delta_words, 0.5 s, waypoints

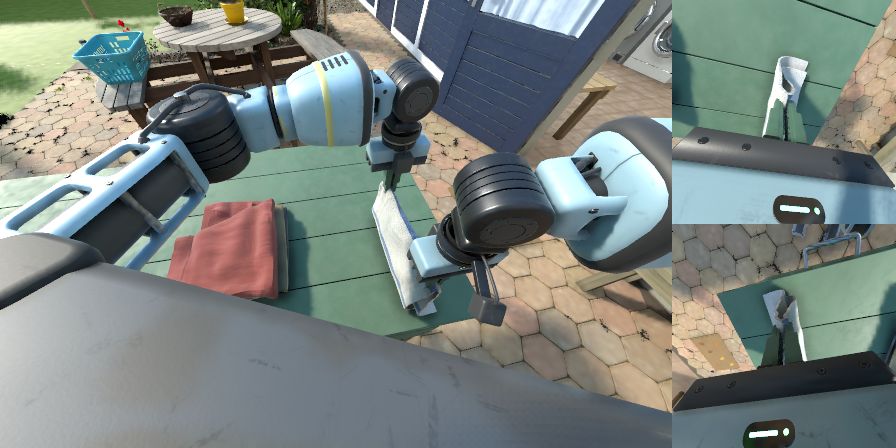R 169 375 145, 6 100 0, -98 5 -18, 4. L 124 375 370, 5 100 0, 98 -5 19, 5. Base. Head 14 55. Camera 1338, 0 82 57, 100 0 0

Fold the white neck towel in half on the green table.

R left 32 down 34 near 6 tipaway 1 tipright 2 close 4 L left 34 down 34 near 7 tipright 3 close 5 B500500500 E500500
